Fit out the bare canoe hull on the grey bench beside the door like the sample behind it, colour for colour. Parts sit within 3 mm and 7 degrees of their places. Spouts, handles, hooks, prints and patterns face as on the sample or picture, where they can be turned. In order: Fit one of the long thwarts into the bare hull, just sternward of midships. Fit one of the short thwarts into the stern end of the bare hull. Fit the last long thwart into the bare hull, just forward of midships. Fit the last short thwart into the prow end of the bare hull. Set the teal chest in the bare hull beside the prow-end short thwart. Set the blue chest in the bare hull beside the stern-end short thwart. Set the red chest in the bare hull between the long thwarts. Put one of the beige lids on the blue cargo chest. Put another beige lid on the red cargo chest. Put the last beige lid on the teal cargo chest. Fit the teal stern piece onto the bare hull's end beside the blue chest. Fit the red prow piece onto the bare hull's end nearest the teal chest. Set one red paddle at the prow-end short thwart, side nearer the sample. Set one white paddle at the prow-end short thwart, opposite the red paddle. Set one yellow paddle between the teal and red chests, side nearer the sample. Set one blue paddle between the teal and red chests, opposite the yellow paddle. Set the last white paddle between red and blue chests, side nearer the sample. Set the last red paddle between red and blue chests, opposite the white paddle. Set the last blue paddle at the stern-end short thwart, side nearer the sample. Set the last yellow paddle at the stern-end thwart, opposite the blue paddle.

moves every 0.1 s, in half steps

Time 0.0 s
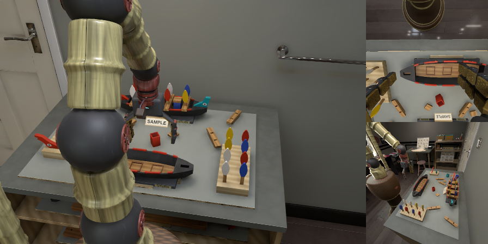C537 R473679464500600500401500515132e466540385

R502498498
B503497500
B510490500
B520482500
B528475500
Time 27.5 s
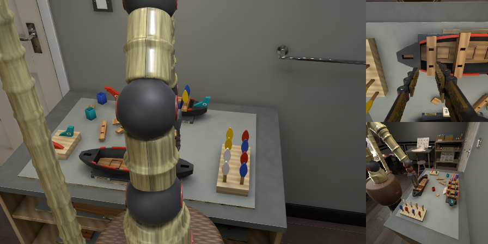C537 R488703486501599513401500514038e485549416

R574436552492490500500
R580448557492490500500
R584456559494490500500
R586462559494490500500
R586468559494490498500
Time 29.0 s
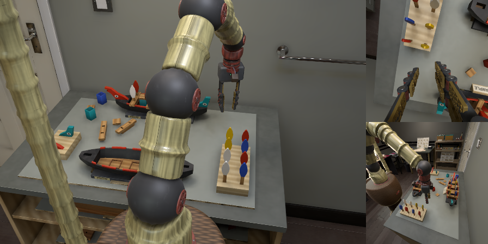C537 R544686528499600500400499491038e511565442

R500502500
hold
hold
hold
hold
R498498498
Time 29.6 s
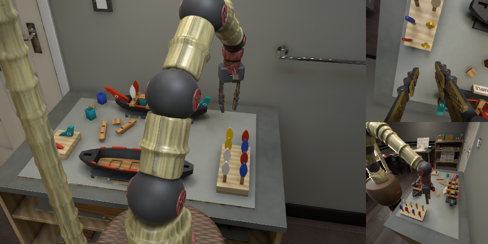C537 R544687529500600500400500491038e512566443

R496498498
hold
hold
hold
B500501500
B500505500
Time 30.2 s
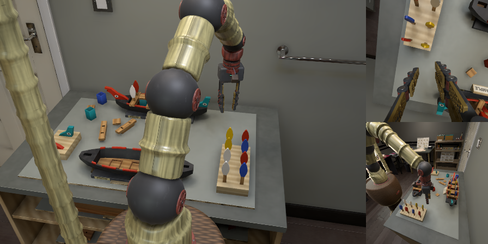C537 R544687529500600500400500490038e511566443

B501513500
B501521499
B501528499
B502535500
B502542500
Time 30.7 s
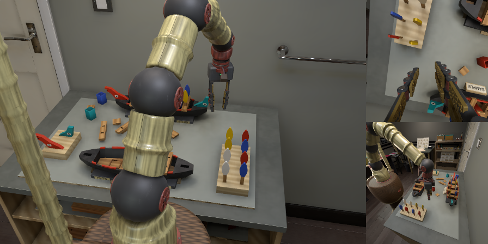C537 R534687530499600500400499491038e499566445

B502548499
B502553498
B503558499
B503562499
B503566499
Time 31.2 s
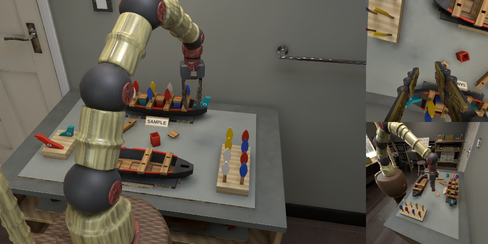C537 R504687536499600500400499491038e471566451

B504569499
B504571499
B503573498
B503573498
B504572499
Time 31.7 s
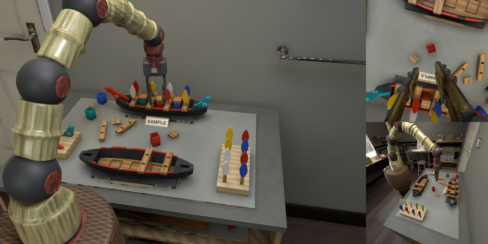C537 R468687544500600500400499492038e434566458

B504571499
B503569499
B503566499
B503562499
B503558498
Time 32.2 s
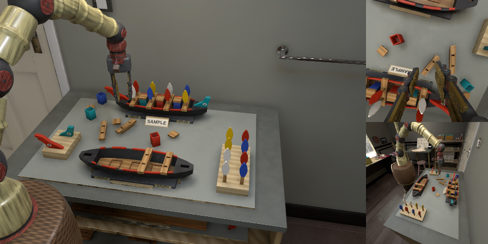C537 R435687551500600500400500492038e399566466

B502553499
B502548499
B502541499
B502534499
B501527500
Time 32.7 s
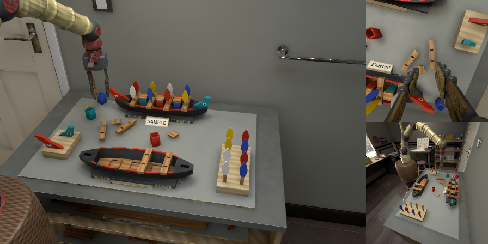C537 R409687556500600500400500492038e375566471

B501520500
B501513500
hold
hold
hold
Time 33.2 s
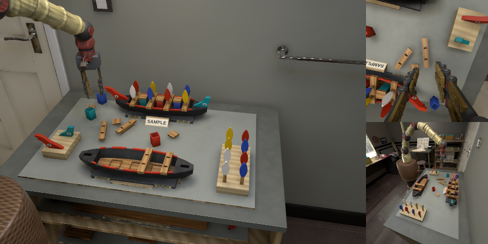C537 R403687558500600500400500492038e369566472

hold
hold
hold
R500506494
R502518490
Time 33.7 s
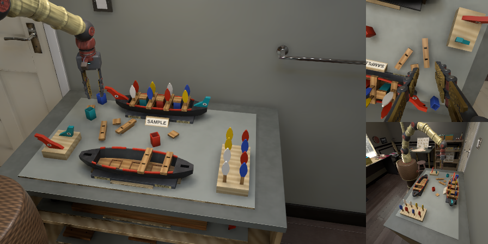C537 R404688557500600500400500492038e369566472

R502548488
R502574490500498500500
R500592492
R500592494
R498586494
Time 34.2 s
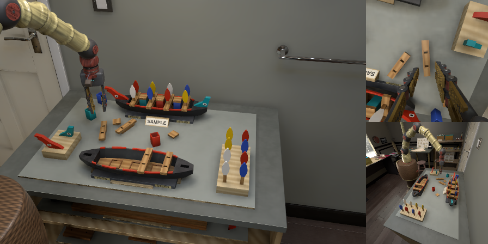C537 R404708555499600499400499492038e372574478

R498574496502498500500
R498560496
R500548496
R500536496
R500524498
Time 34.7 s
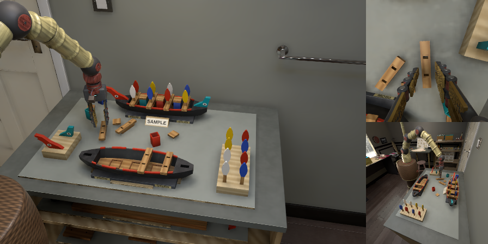C537 R404724555499600500400499491038e375583484

R498510498
hold
hold
hold
R502508498
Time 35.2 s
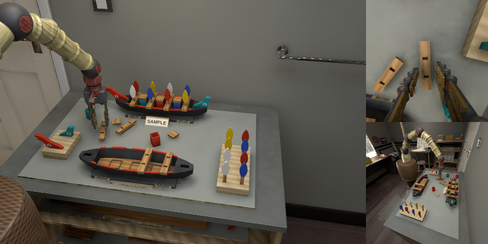C537 R404726555499600500400499491038e375584484

R502520500
R502528498
R500528500
R498524498
R498516498
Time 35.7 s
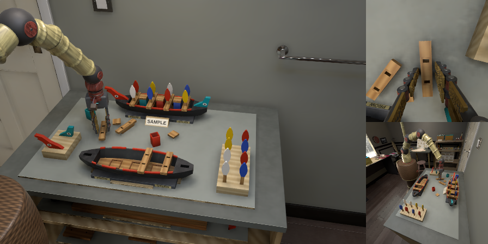C537 R405734555499600500400499491038e376589487

R500504498
hold
hold
hold
R498496498500500500478
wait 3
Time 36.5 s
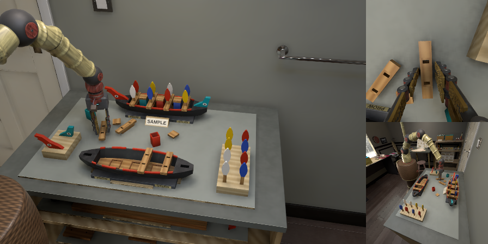C537 R405735555499600500400499491038e376590487

hold
hold
hold
hold
R500486498
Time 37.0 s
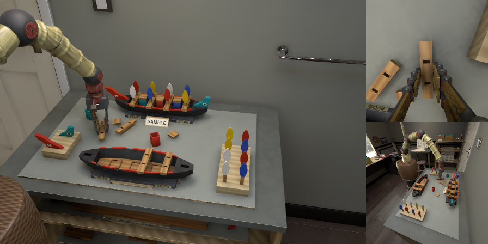C537 R405735555499600500400499491025e376590487

R500468498
R500450498
R500440498
R498444498
R498456498
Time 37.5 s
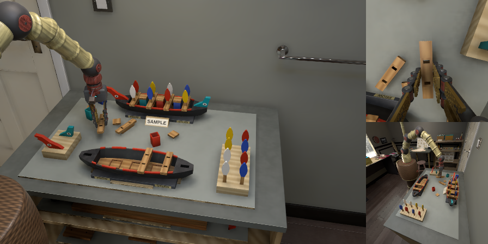C537 R405723555499600500400499491025e375583483

R498474498
hold
hold
hold
hold
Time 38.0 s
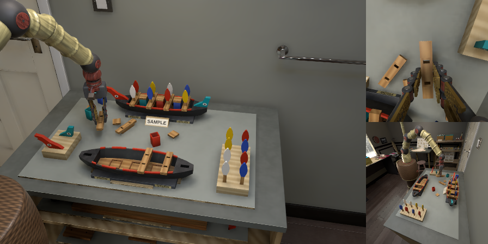C537 R405720555499600500400499491025e374581482

hold
hold
R500496496
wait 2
R498496498
hold
R500494496
R506484488
R511472476500504500500
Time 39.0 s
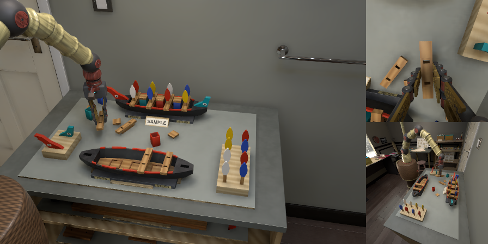C537 R405719554499600500400499491025e375580481

R524466449500508500500
R538466427500510500500
R545472414500510500500
R549478410498510500500
R549486408498512500500
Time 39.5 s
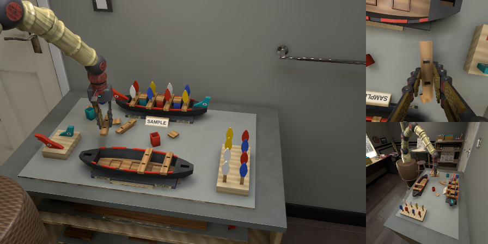C537 R417712533499600501400499500025e379570469

R547488410498512498500
R547490408498510498500
R547492408498510500500
R547494408498512500500
R545496410498512498500
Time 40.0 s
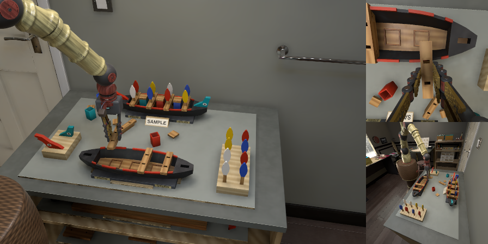C537 R430711509499600500401499511025e385564456

R541500417498510498500
R538502425498508500500
R530506437500508500500
R524508451500506498500
R513512468498504498500
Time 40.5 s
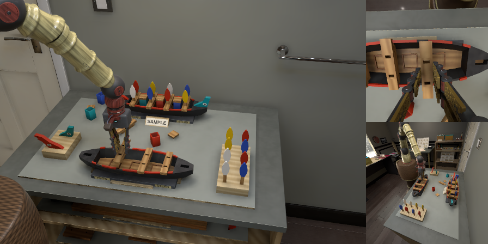C537 R440713492499600500402499518025e390563447

R505512484
R500508494
hold
hold
hold
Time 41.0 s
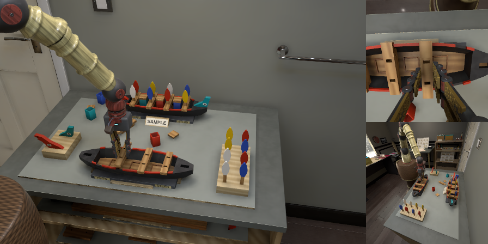C537 R440715491500600499402500519025e392564447

R500498498
R502502496
R502504496
R500506496
R498508498
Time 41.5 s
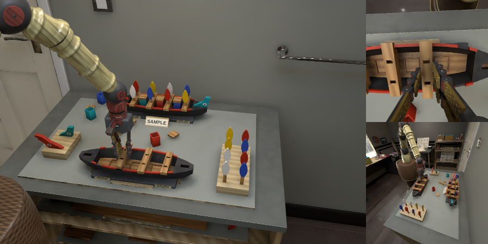C537 R441717491499600499402500519025e393565448

R498508498
R498506498
R498506498
R498508498
R498508498
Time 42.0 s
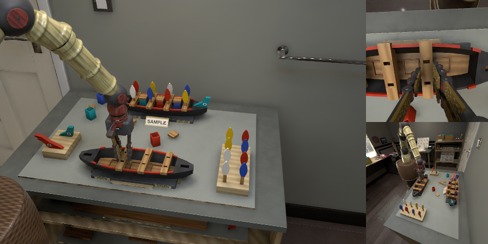C537 R441720491499600499402499519025e394567449

R498504498
R498496498
hold
hold
hold
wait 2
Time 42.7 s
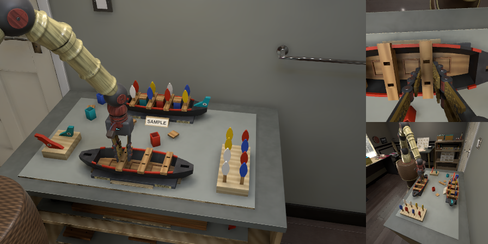C537 R441720491500600499402500519025e394567449

R496496500502500500515
hold
R498496498
hold
hold
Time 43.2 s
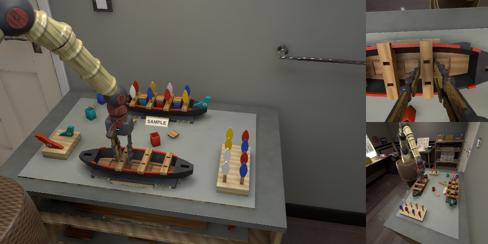C537 R441720491499600500402499519032e394567449

hold
R498488498
R498470500
R495456520500504500500
R490454556498512500500
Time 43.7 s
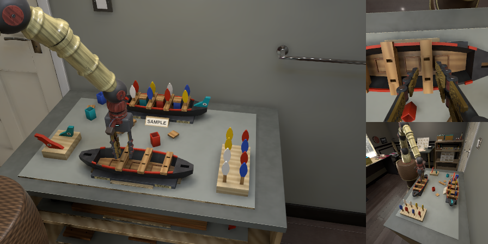C537 R441715492499600500402499520040e392564448

R487466588498516500500
R486480607500518500500
R484492609500518500500
R484496607502518500500
R483500605502518500500
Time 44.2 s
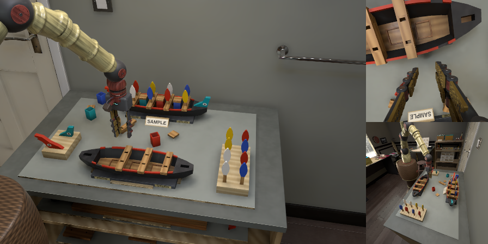C537 R437710520499600499407500536040e389569461

R483504605502518498500
R484512607502518498500
R483518605502518500500
R485524601502518500500
R487528592502516500500
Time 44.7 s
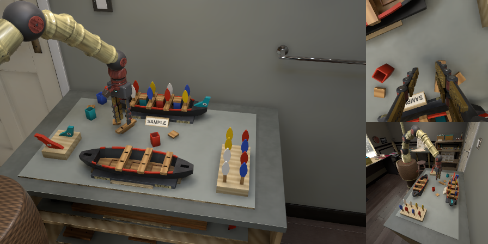C537 R433715549500600499414500551040e388583477

R487534576502514500500
R490536556504512500500
R493536534504508498500
R496530514502506498500
R496520502
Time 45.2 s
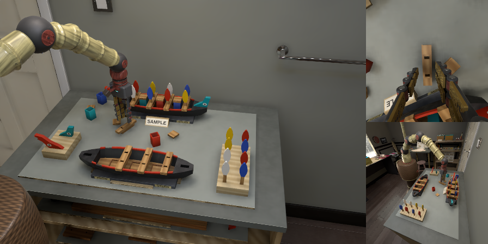C537 R431725563500600499419500559040e388596487

hold
hold
hold
hold
R498508498
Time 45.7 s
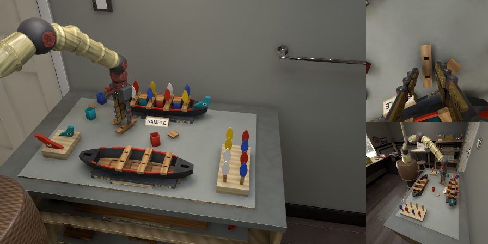C537 R431726563500600499420500559040e388596487

R498520498
R498528498
R498528498
R498522498
R498514496
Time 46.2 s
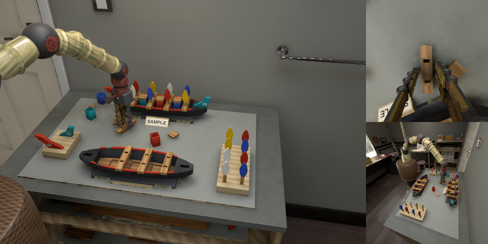C537 R431733563500600499420500560040e389601489

R498506496
hold
hold
hold
R498494500500500500476
hold
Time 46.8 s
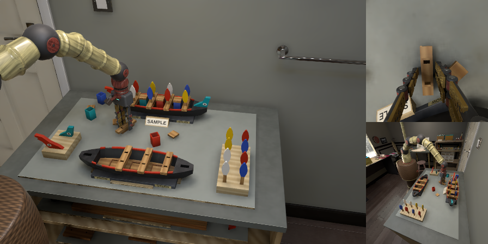C537 R431734563500600499420500560040e390602489

R498496498
hold
hold
hold
hold
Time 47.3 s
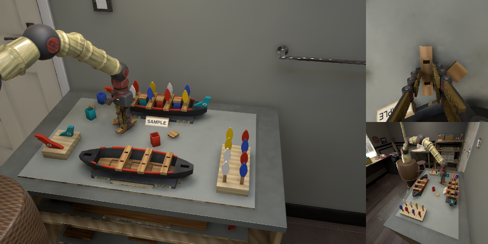C537 R431734562500600499420500559025e390602489

hold
R498486498
R498466498
R498448498
R496440498
R496444498
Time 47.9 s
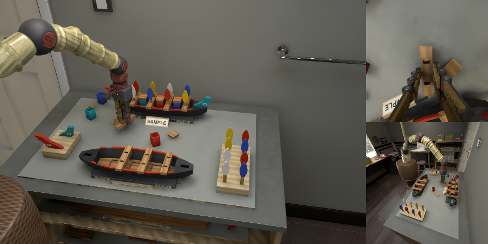C537 R431726562500600500420500559025e388596487

R498456498
R498472498
hold
hold
hold
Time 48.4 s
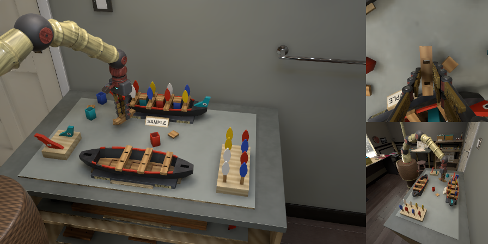C537 R431720562500600499420500559025e388593486

hold
R496484488502498500500
R493472474502494500500
R490464448500488500500
R483466423498484500500
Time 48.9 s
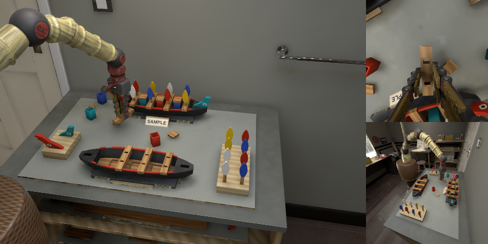C537 R430716557500600500417500556025e386586481

R481472409500484500500
R481478403500484502500
R481484403498482502500
R481486403498482500500
R481490403498482500500
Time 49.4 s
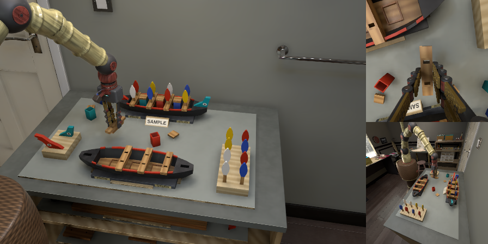C537 R426711532500600501409499542025e383570466

R481492403498482500500
R481494403498482500500
R481496405498482500500
R481500413498484500500
R483504421498486500500
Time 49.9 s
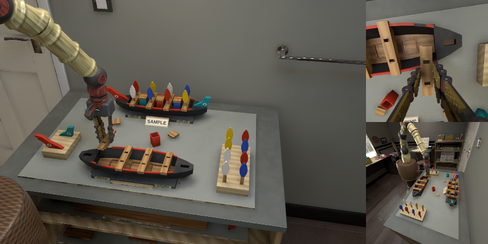C537 R422711509500600501404500527025e380561453

R486506436498488500500
R488508450498492500500
R493510468498494500500
R495512482
R496508492
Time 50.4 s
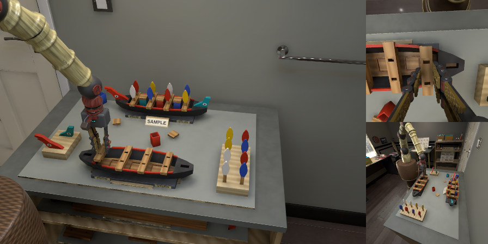C537 R419714495500600500402500519025e380560448

hold
hold
R498496498
hold
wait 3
R500500498
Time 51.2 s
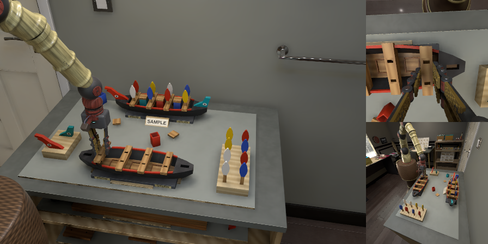C537 R419715495500600499402500519025e380560449

R502504498
R500506498
R498506498502500500500
R498506498
R498508498
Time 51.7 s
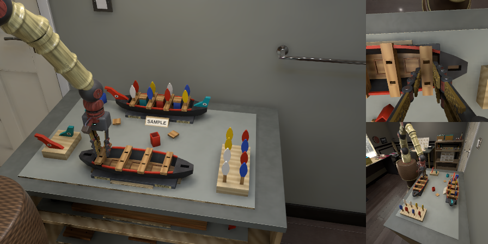C537 R420717495499600500402499519025e382561449

R498508498
R498508498
R498506498
R498506498
hold
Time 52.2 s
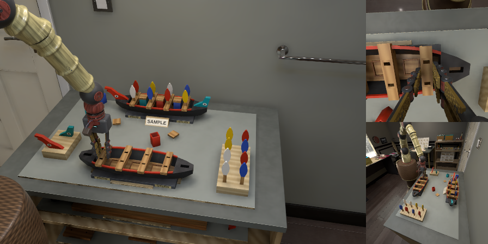C537 R420719494499600499402500519025e383563451

R498496498
hold
hold
hold
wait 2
R496496498500500500513
